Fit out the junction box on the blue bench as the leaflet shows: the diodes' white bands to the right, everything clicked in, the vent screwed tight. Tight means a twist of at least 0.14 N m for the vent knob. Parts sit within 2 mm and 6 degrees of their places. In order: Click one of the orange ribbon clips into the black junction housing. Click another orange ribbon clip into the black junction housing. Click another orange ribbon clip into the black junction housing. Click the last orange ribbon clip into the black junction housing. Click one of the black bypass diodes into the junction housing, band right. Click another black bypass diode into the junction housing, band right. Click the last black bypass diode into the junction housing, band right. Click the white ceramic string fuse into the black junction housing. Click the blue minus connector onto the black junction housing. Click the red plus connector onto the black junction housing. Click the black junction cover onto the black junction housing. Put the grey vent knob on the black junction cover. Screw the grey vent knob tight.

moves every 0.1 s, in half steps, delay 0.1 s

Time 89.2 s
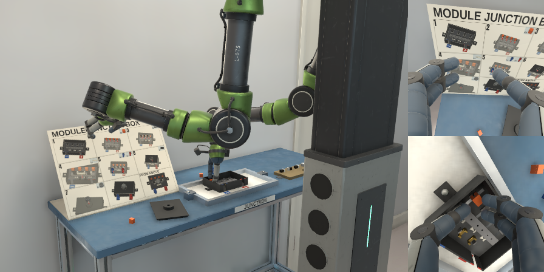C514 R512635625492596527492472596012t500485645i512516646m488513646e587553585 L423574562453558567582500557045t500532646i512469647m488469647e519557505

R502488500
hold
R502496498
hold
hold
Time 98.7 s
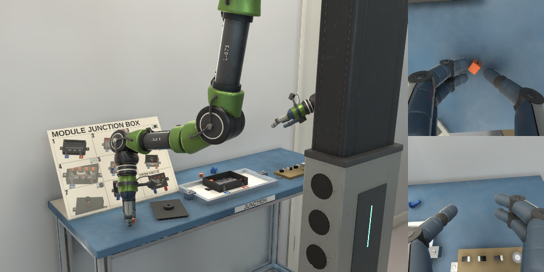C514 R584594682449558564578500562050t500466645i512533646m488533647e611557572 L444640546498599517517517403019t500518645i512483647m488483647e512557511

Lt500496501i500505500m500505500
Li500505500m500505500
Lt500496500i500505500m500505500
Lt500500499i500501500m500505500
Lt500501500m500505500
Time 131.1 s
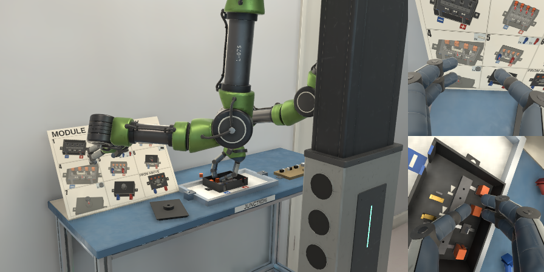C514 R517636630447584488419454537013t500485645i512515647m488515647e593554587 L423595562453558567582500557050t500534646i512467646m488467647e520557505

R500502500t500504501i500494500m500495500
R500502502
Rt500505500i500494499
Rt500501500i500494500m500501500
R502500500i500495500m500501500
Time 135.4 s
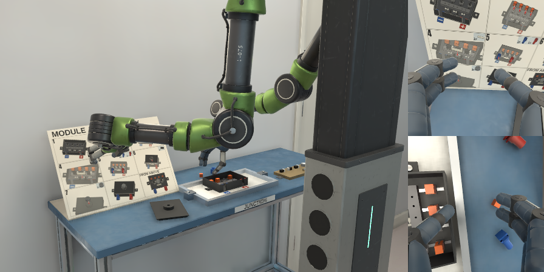C514 R507630644458591499442474577056t500462645i512535647m488535647e578545602 L424595562453557567582500557050t500534646i512467646m488467647e520557505

R491494514
R491492514t500510499i500492500m500492500
R491486513t500502500i500488500m500487500
R491480513t500501500i500488500m500487500
R494476509t500502499i500499499m500499499
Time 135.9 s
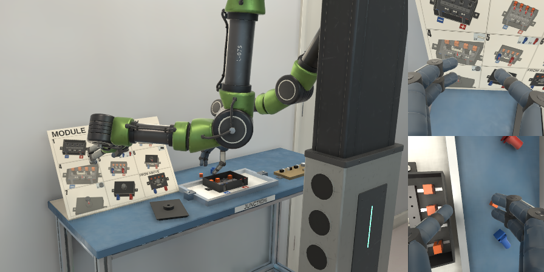C514 R507629644457590500443472577052t500457646i512527647m488526647e579546601 L423595562454558567582500557050t500534646i512467646m488467647e520557505

R487478516505502505500t500508499i500501499m500501499
R473492533509508508500t500513499i500498499m500499499
R464510544512512511500t500511499i500495499m500495499
R464520546512512511500t500501500i500499500m500498500
R472524535511510508500t500506501i500497501m500496501
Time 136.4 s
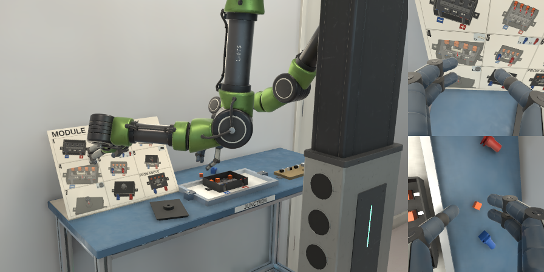C514 R501628651453588507448466578037t500469645i512523646m488522646e578545603 L423595562454558567582500557050t500534646i512467646m488467647e520557505

R481524525507508506500t500510501i500497501
R491518513505506505500t500511500i500496500m500497500
Rt500501499m500497499
R502502500t500503499i500494499m500495499
R502500498500500500500t500501500i500500501m500499500
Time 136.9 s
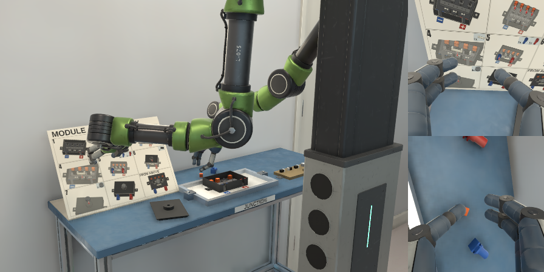C514 R498632655450586513453460579025t500476645i512519646m488519646e574542607 L423595562454558567582500557050t500534646i512467646m488467647e520557505

Rt500505500i500499500m500498500
Rt500507499i500497499m500496499
R502498500t500499500i500500499m500501500
R506490501500504502500t500491501i500510501m500511501
R512476502495510503500t500481501i500519501m500520501
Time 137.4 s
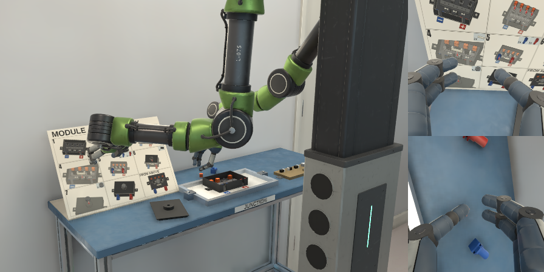C514 R498632655450586513453461579019t500481645i512517646m488516646e574541607 L423595562454558567582500557050t500534646i512467646m488467647e520557505

R525458505493518505500t500482500i500519500m500520500
R541438510488526508500m500513500
R562424515485534511500t500495500i500506500
R583414521482542517500
R603412527480550518500
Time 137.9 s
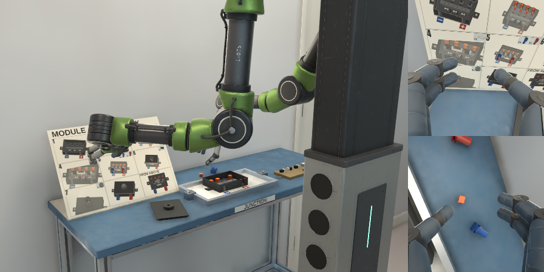C514 R505621658449584516469465588059t500461645i512537646m488537647e582547602 L423595562454558567582500557050t500534646i512467646m488467647e520557505

R618416532479554522500
R626422534481554525500
R632432535485554525500
R635438538487556526500
R639446539488556528500
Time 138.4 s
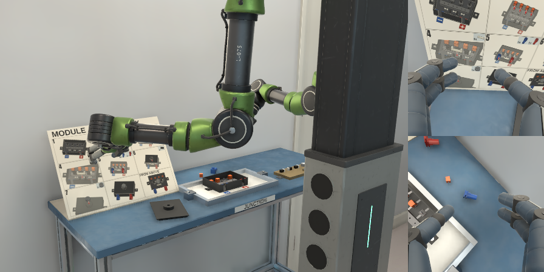C514 R530604665443578526511476596060t500461645i512538647m488538647e600554591 L423595562454558567582500557050t500534646i512467646m488467647e520557505

R641452539490556529500
R643458538492556529500
R643466538496556530500
R641474537498556530500
R632484535501552527500
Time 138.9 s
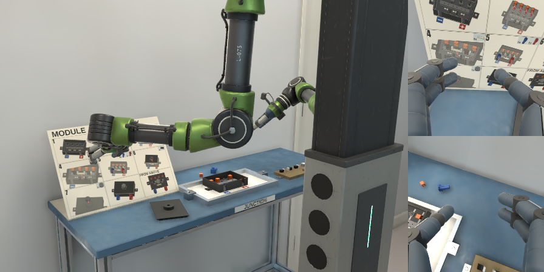C514 R560594674442568545553490584060t500461645i512538647m488538647e610557579 L423595562454558567582500557050t500534646i512467646m488467647e520557505

R616492532501546523500
R595502526502538519500
R574510519503530515500
R551512512504520511500
R527508506
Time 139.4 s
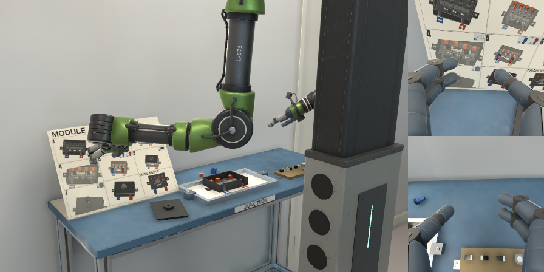C514 R582594681448559562576499565060t500461645i512538647m488538647e611557573 L423595562454558567582500557050t500534646i512467646m488467647e520557505

hold
hold
hold
R473492490499490494500t500508500i500492500m500492500
R442486482497476487500t500512500i500488500m500488500
R404490470496462479500t500512500i500488500m500488500
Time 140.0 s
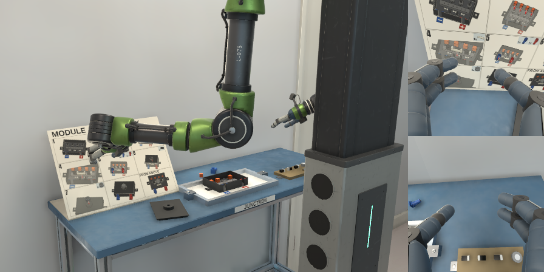C514 R583594681448558563577500563057t500463646i512536647m488536647e611557572 L423595562454558567582500557050t500534646i512467646m488467647e520557505

R381500461497452475500t500512500i500488500m500487500
R368514457497446473500t500503499i500498499m500497499
R364524456500444471500t500506499i500495499m500495499
R362534455502442472500t500501500i500499500m500499500
R364540456504442472500t500504500i500496500m500496500
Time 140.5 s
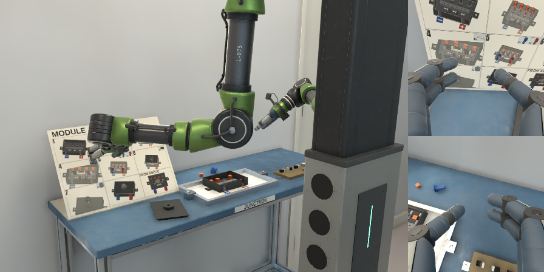C514 R559596673442569544551489585029t500477645i512523646m488522646e610557578 L423595562453558567582500557050t500534646i512467646m488467647e520557505

R366546456506442473500t500502500i500498500m500498500
R368552457510444473500
R370560457512444474500t500504499i500496499m500496499
R374566458513444474500t500500501i500499500m500499500
R380574459515444477500t500503499i500498499m500498499
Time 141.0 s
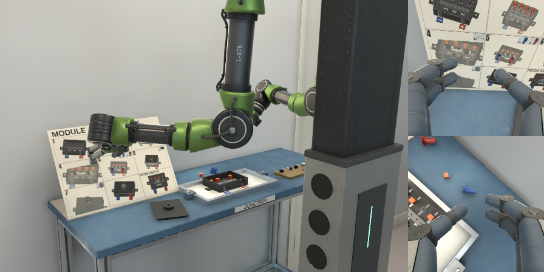C514 R529607664444579523508477597021t500481645i512520646m488519646e601554591 L423595562453558567582500557050t500534646i512467646m488467647e520557505

R387578462517444479500t500500501i500500501m500500501
R401580465518448481500t500499501m500501501
R418578471518454483500t500498501
R441568478515464487500
R460556484512472492500
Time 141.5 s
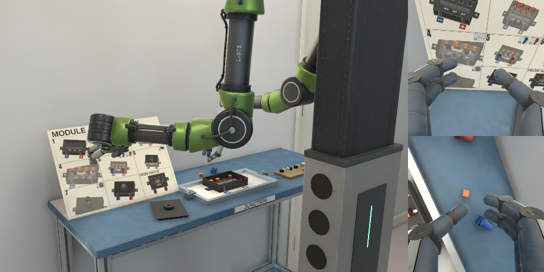C514 R506624656450586512466468588021t500481646i512519647m488518647e583547602 L423595562454558567582500557050t500534646i512467646m488467647e520557505

R475540491509480496500
R485528493507486497500
hold
hold
R502500498
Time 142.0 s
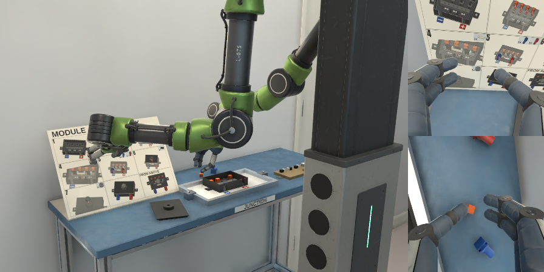C514 R499633654452587510451464579021t500480646i512519647m488518647e573541607 L423595562454558567582500557050t500534646i512467646m488467647e520557505

hold
hold
R502512498500502500500
R505524497500504500500
R505528497
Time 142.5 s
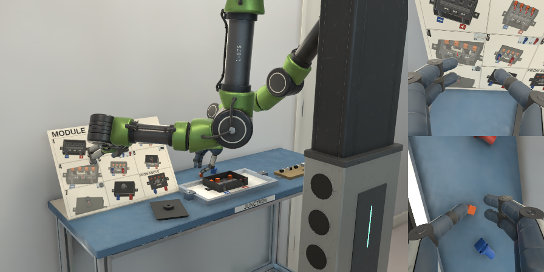C514 R499635654452587510451464580021t500480646i512519647m488518647e573541608 L423595562454558567582500557050t500534646i512467646m488467647e520557505

R505522497
R502514500
R502510498
R502506498
hold
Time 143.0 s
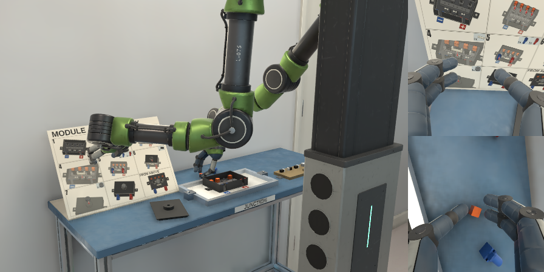C514 R499639653452587511452464580021t500481645i512519647m488518647e570538610 L423595562454558567582500557050t500534646i512467646m488467647e520557505

hold
hold
Rt500503500i500495500m500495500
Rt500504500
Rt500504501i500494500m500494500
Rt500504501i500494500m500494500
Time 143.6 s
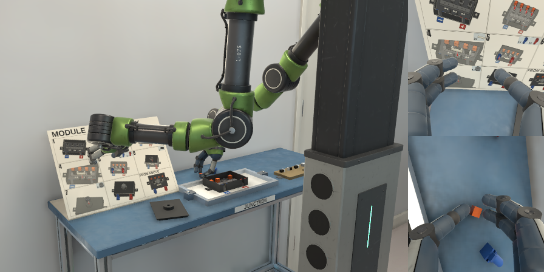C514 R499640653452587511452464580014t500484645i512516647m488515647e570537611 L423595562454558567582500557050t500534646i512467646m488467647e520557505

Rt500504501i500494500m500494500
Rt500505500i500494500m500497500
Rt500500499i500494499m500499499
Rt500503498i500498499m500495498
Rt500506497i500498498m500492497
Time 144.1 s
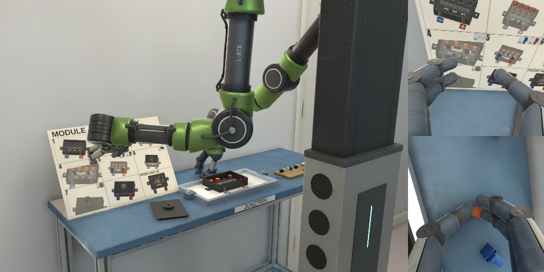C514 R499640653452587511452464580004t500488646i512507647m488512648e570538611 L423595562454558567582500557050t500534646i512467646m488467647e520557505

Rt500510497i500496498m500491497
Rt500509496i500496498m500491496
R502494498t500508497m500490496
R502490498
R502484498t500506498m500488496
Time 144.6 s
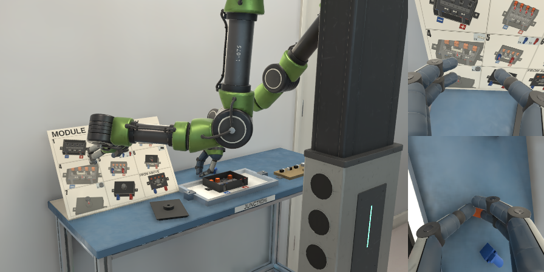C514 R499640653452587511452464580000t500491645i512503644m488512647e570538611 L423595562454558567582500557050t500534646i512467646m488467647e520557505

R502478498
R502470498
R502466498
R502472500
hold
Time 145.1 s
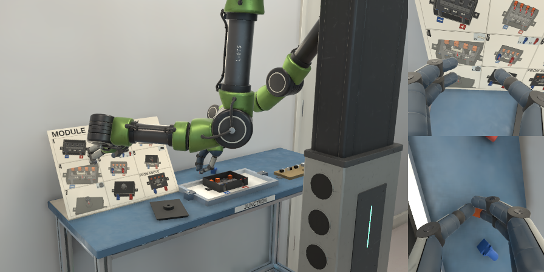C514 R499635653452587511452464580000t500490645i512502644m488512648e573541607 L423595562454558567582500557050t500534646i512467646m488467647e520557505

R502494498
hold
R502498498
R504496499
R512490492500492500500
R521480486502484500500
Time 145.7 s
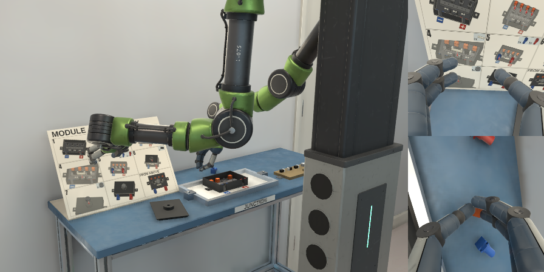C514 R499633653452587511452464580000t500490645i512502644m488512648e574542606 L423595562454558567582500557050t500534646i512467646m488467647e520557505

R537474471506472501500
R553472460508462502500
R571476445509452504500
R582480437509446504500
R582490437509448506500
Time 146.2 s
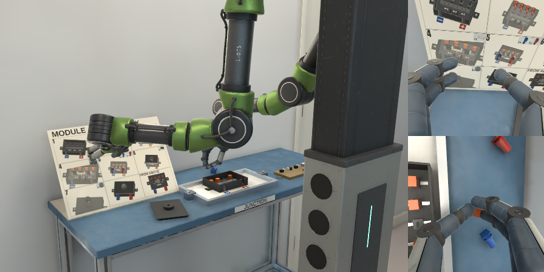C514 R507628647450587504437461567000t500490645i512502644m488512648e583549598 L423595562454558567582500557050t500534646i512467646m488467647e520557505

R573500444507452506500
R558508457505462505500
R541512468504470503500
R524508482
R512504490
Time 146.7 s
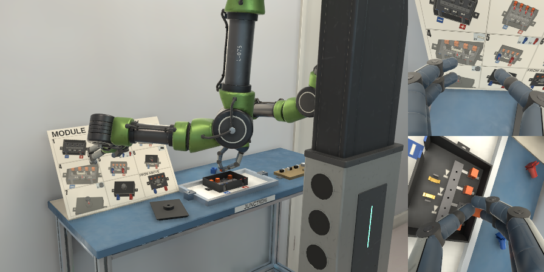C514 R522628636448585491421455541000t500490645i512502644m488512648e595554587 L423595562454558567582500557050t500534646i512467646m488467647e520557505

hold
hold
hold
R500514498502498500500
R500528498
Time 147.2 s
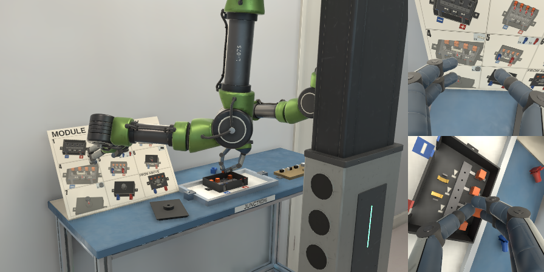C514 R523629635448585490419455538000t500490645i512502644m488512648e596555586 L423595562454558567582500557050t500534646i512467646m488467647e520557505

R500532498
R500524500t500506498m500488495
R502514500
R502508500
R502506498
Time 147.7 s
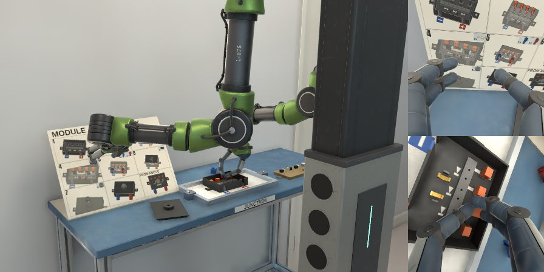C514 R523634635448585490419455537000t500490645i512502644m488511647e595554587 L423595562454558567582500557050t500534646i512467646m488467647e520557505

R502506498
R502506498
R502506500
hold
hold
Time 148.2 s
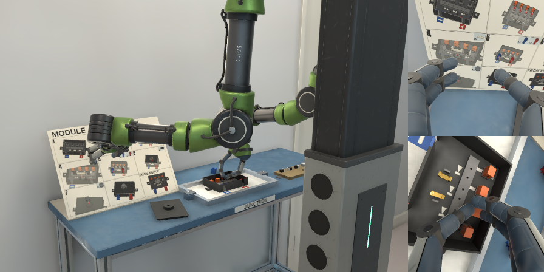C514 R523636635448585490419454537000t500490645i512502644m488511647e595554587 L423595562454558567582500557050t500534646i512467646m488467647e520557505

hold
Rt500505498m500491496
R503498496t500502499m500497499
Rt500499500i500501500m500501500
Rt500498500i500503500m500502500
Rt500497500i500504500m500503500
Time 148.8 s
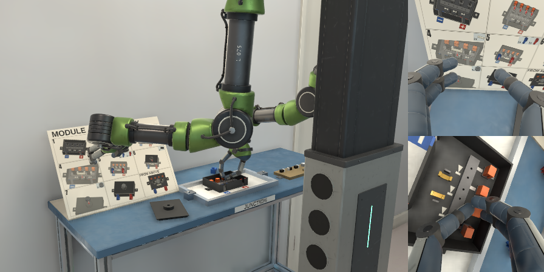C514 R523636635448585490419455537001t500489646i512502644m488512648e595554587 L423595562454558567582500557050t500534646i512467646m488467647e520557505

Rt500496500i500505501m500504500
Rt500496500i500508502m500503500
Ri500508502m500501499
Rt500496500
Ri500504501
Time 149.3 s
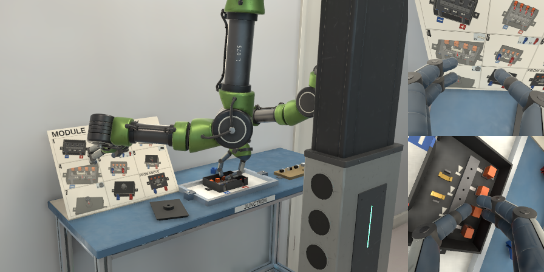C514 R523636635448585490419454537010t500486645i512511645m488515647e595554587 L423595562454558567582500557050t500534646i512467646m488467647e520557505

hold
R503500496t500497501
R505498497
R505494497t500496501
R505492497
R502488498t500497501
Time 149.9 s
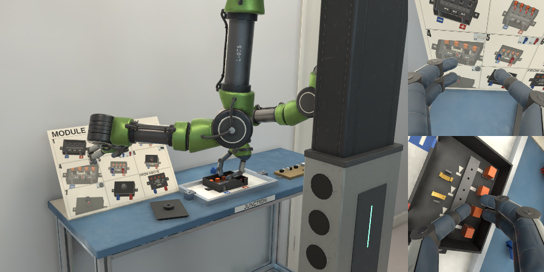C514 R523635634448585490419455537014t500484645i512514646m488515646e595554587 L423595562454558567582500557050t500534646i512467646m488467647e520557505

R500484498t500498501
R500484500t500501501
R500486498t500502500
hold
Rt500502499
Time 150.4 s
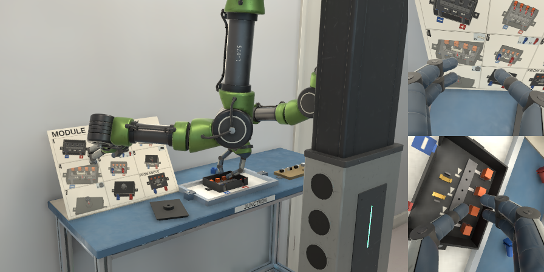C514 R523633634448585490419455537016t500482646i512514646m488515646e596555586 L423595562454558567582500557050t500534646i512467646m488467647e520557505

R502498500
hold
hold
R507498493495498497500
R513498488491498494500
R515500487486498491500
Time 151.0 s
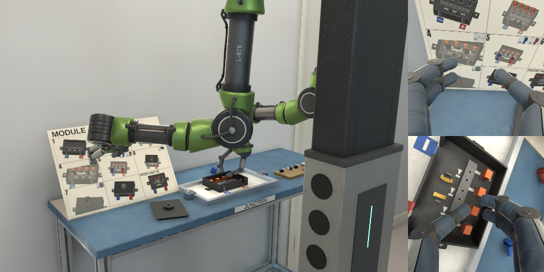C514 R524632634449585489418456537014t500484645i512514646m488515646e596555586 L423595562454558567582500557050t500534646i512467646m488467647e520557505

R515502487486500489500
R510506492
R507510495
R503512496
R500512498
